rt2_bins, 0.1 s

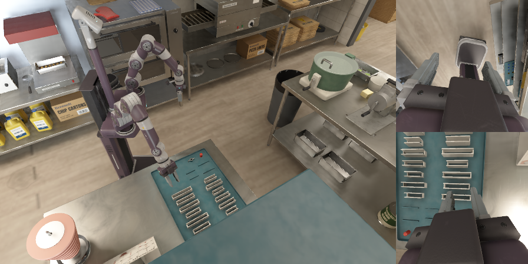R 404 -559 216, 35 -39 -85, -75 -66 0, 36. L 397 186 229, 0 0 -100, 0 -100 0, 94. Base. Camera 546 -1235 1398, -1 67 -75, 100 1 0

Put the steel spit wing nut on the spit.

0 133 137 124 130 133 138 156 128 128 128 128 128 128 0 128 128 128
